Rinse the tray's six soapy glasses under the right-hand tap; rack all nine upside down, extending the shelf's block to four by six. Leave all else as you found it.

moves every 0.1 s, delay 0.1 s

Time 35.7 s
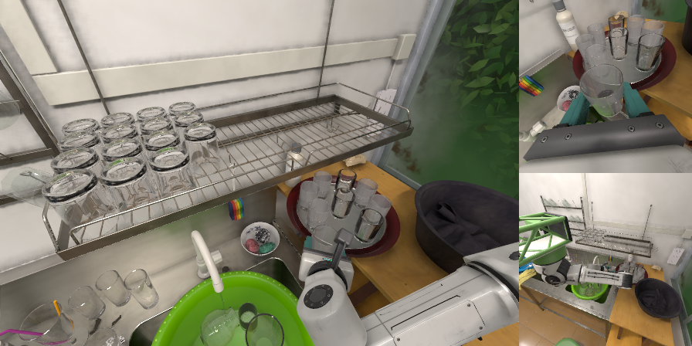C538 R535621330520548585597500477060e603565288 E485538

R457529477500487500500e484549485
R460532477500489500500e484555477
R460534478500490500500e478543484
R461535479500491500500
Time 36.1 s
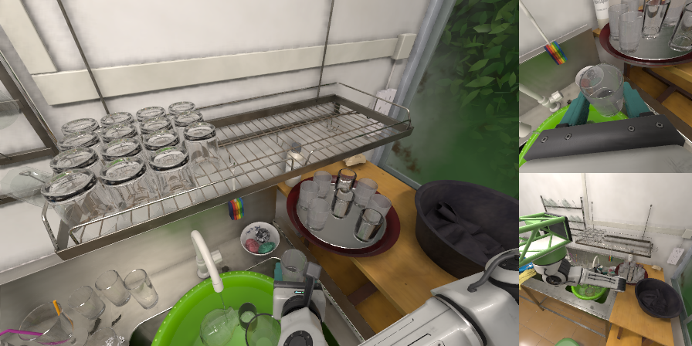C538 R517632320503549587600500496060e595582284 E485538

R462535479500491500500
R461534479500491500500
R459533484500491500500
R456530491500492500500
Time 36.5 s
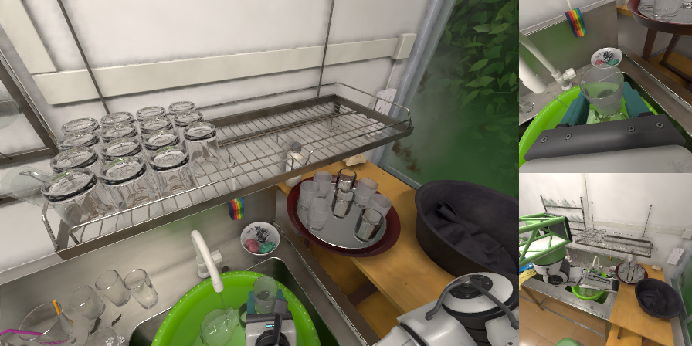C538 R500647312492548587600500509060e582593282 E485538

R454524503500494501500
R454518512
R461510517499498500500
R471504517
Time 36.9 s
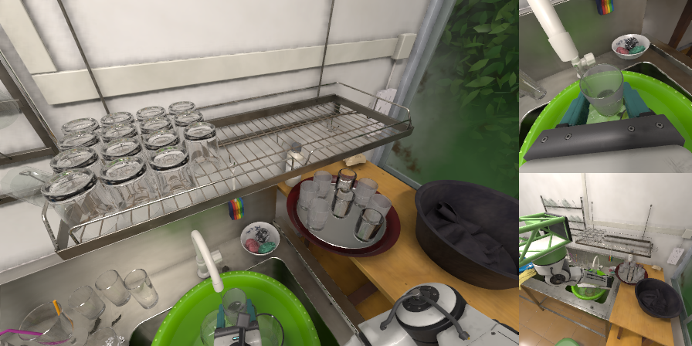C538 R481658312485548586598500518060e566599281 E485538

R485500512
R495499505
hold
hold
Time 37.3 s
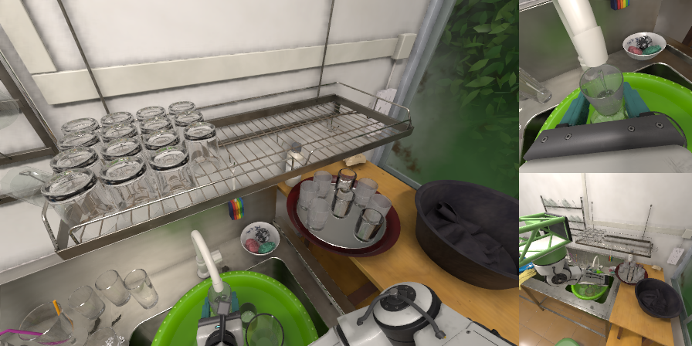C538 R473660317484549586598500519060e559599282 E485538

hold
hold
hold
hold
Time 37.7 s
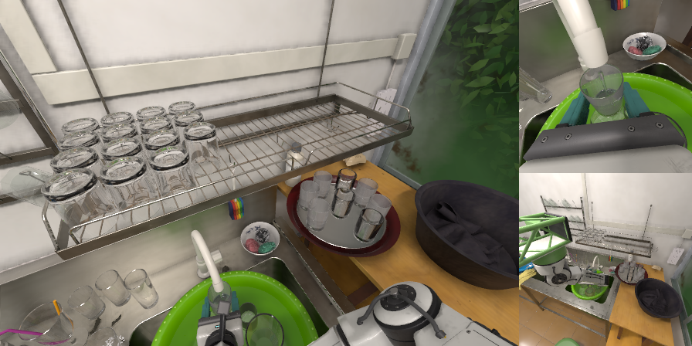C538 R473659317484549586598500519060e559599282 E485538

hold
hold
hold
hold
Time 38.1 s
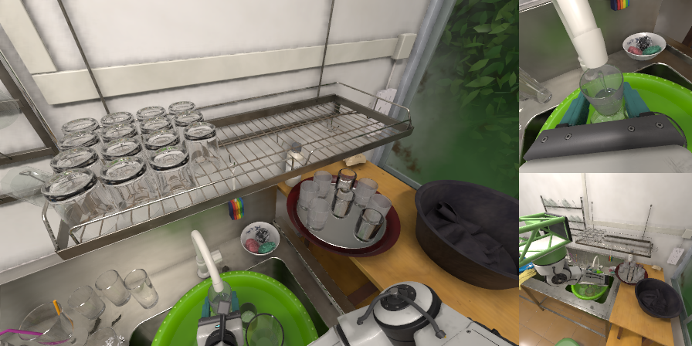C538 R473659317484549586598500519060e559599282 E485538

hold
hold
hold
hold
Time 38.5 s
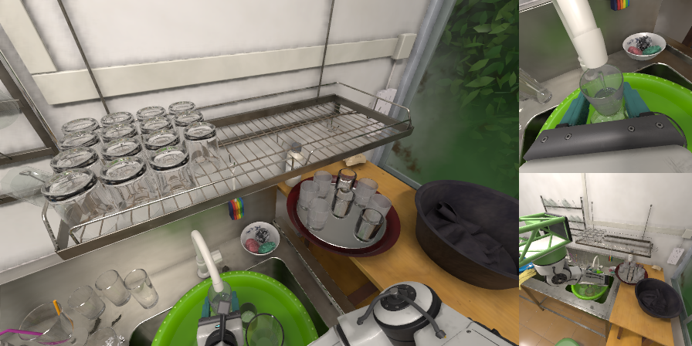C538 R473659317484549586598500519060e559599282 E485538

hold
hold
hold
hold
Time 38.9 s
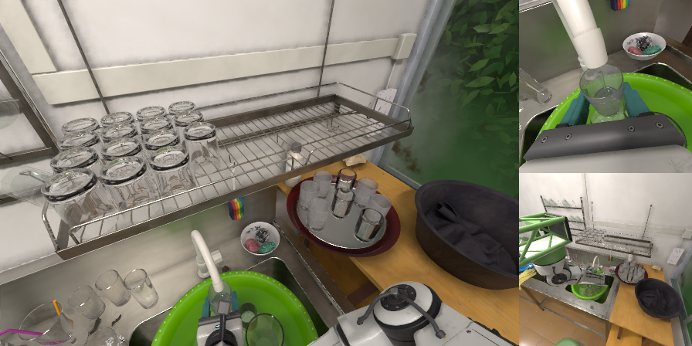C538 R473659317484549586598500519060e559599282 E485538

hold
hold
hold
hold
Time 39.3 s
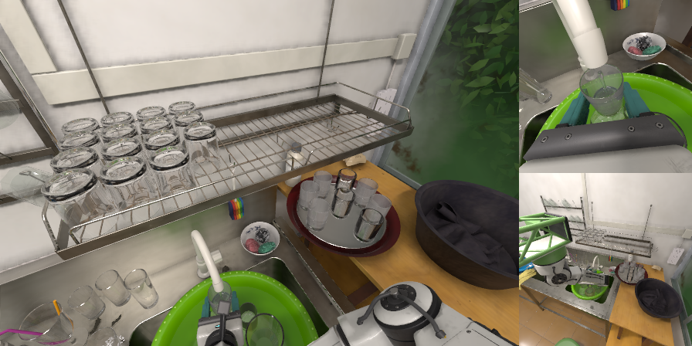C538 R473659317484549586598500519060e559599282 E485538

hold
hold
hold
hold
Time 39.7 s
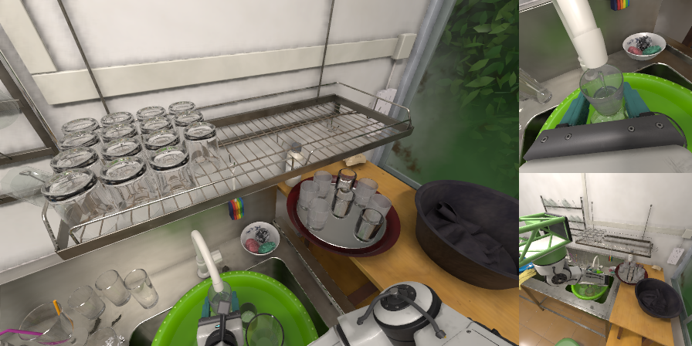C538 R473659317484549586598500519060e559599282 E485538

hold
hold
hold
hold
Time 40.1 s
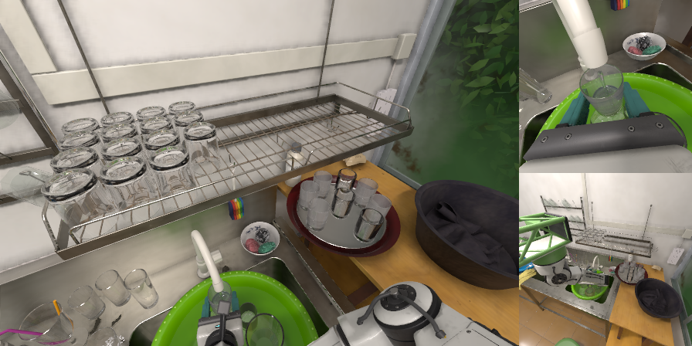C538 R473659317484549586598500519060e559599282 E485538

hold
hold
hold
hold
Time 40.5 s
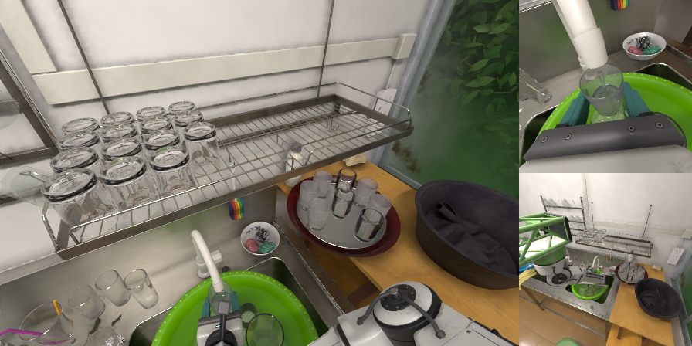C538 R473659317484549586598500519060e559599282 E485538

hold
hold
hold
hold
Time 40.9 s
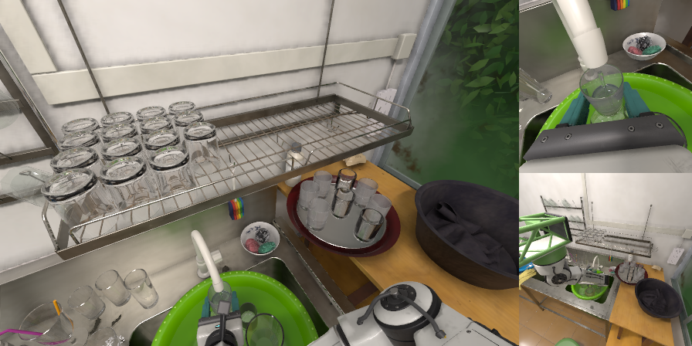C538 R473659317484549586598500519060e559599282 E485538

hold
hold
hold
hold
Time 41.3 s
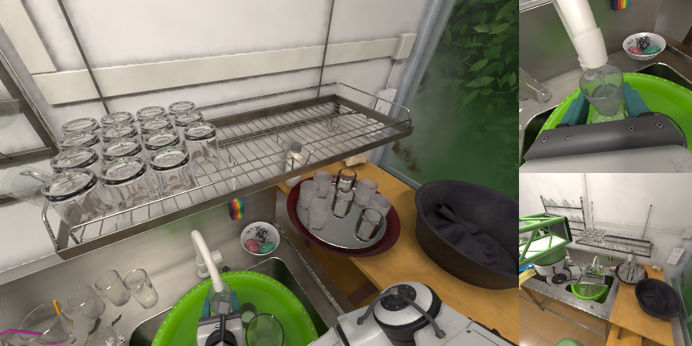C538 R473659317484549586598500519060e559599282 E485538

hold
hold
hold
hold
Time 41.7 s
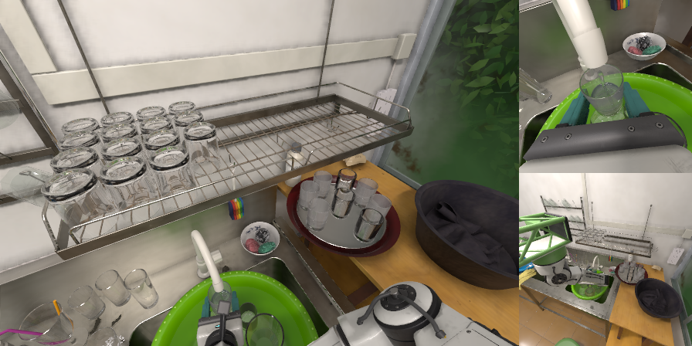C538 R473659317484549586598500519060e559599282 E485538

hold
hold
hold
hold
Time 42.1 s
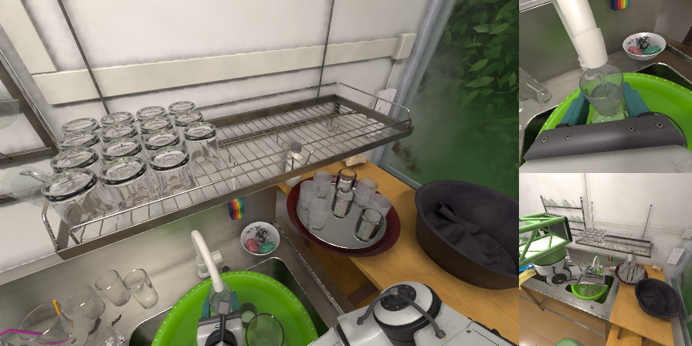C538 R473659317484549586598500519060e559599282 E485538

hold
hold
hold
hold
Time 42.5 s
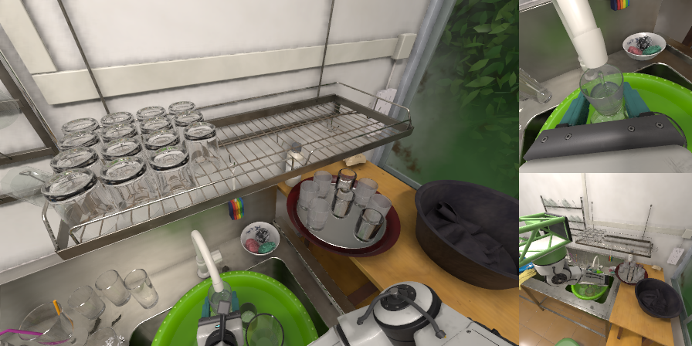C538 R473659317484549586598500519060e559599282 E485538

hold
hold
hold
R500499500501500500500
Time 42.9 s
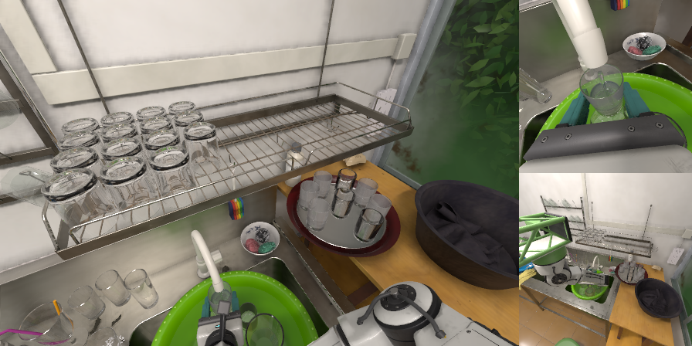C538 R473659317484549586598500519060e559599282 E485538

hold
hold
hold
hold
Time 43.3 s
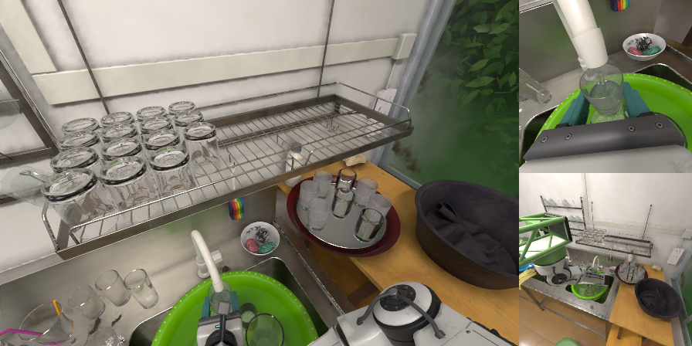C538 R473659317484548586598500519060e559599282 E485538

hold
hold
hold
hold
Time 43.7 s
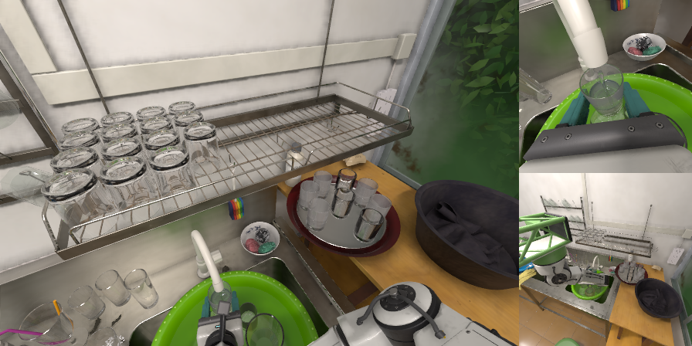C538 R473659317484548586598500519060e559599282 E485538

hold
hold
hold
hold
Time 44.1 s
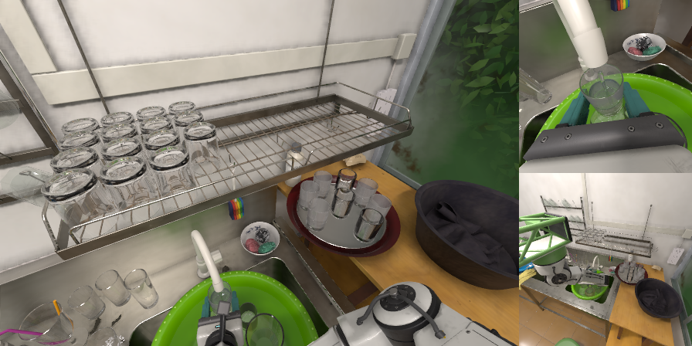C538 R473659317484548586598500519060e559599282 E485538

hold
hold
hold
hold
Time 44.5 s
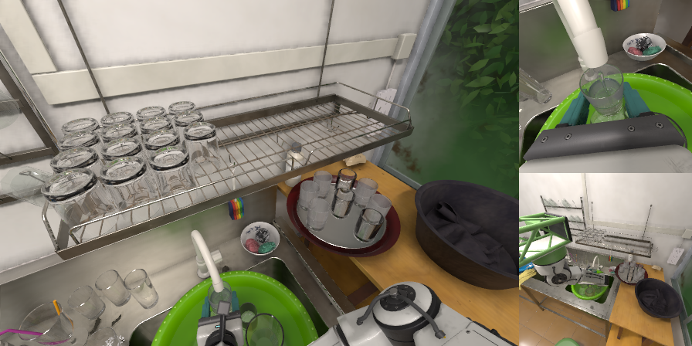C538 R473659317484548586598500519060e559599282 E485538

hold
hold
hold
hold
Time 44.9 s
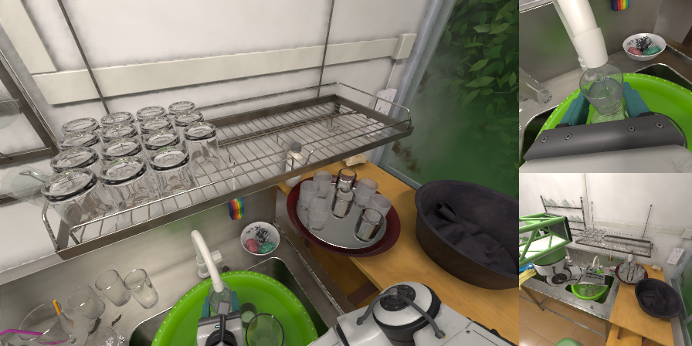C538 R473659317484548586598500519060e559599282 E485538

hold
hold
hold
hold
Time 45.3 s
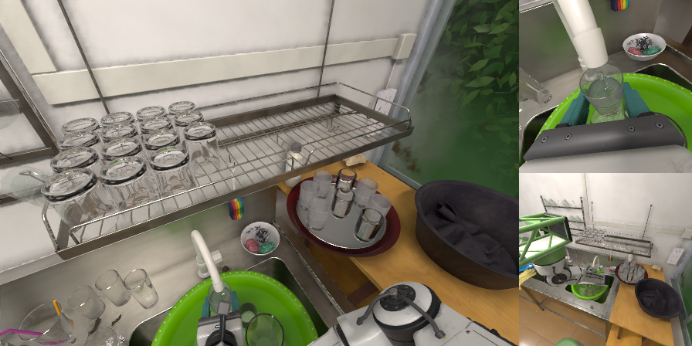C538 R473659317484548586598500519060e559599282 E485538

hold
hold
hold
hold
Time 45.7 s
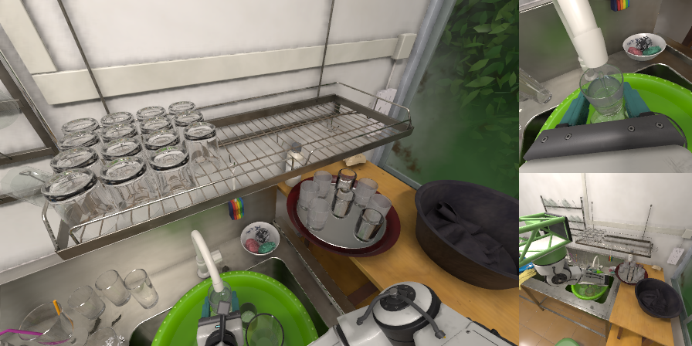C538 R473659317484548586598500519060e559599282 E485538

hold
hold
hold
hold
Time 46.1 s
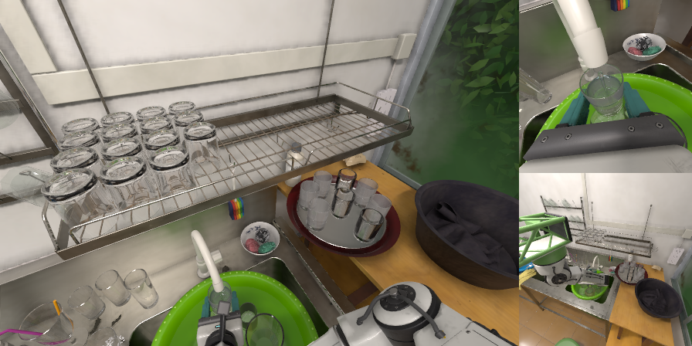C538 R473659317484548586598500519060e559599282 E485538

hold
hold
hold
hold
